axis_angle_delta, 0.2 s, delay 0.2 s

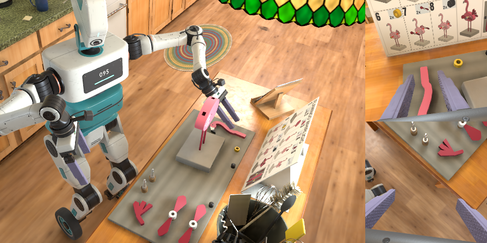R 444 -325 199, 17 20 -97, 76 -65 0, 128. L 593 358 77, 72 17 -67, 23 -97 0, 49. Base. Camera 1179 -774 1148, -46 60 -66, 74 67 9

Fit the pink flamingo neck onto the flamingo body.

right position: 0.0 0.0 0.0
left position: 0.0 0.0 -3.2; rotation: 0.56 0.82 0.12 0.5
base: 0.0 0.0 0.0
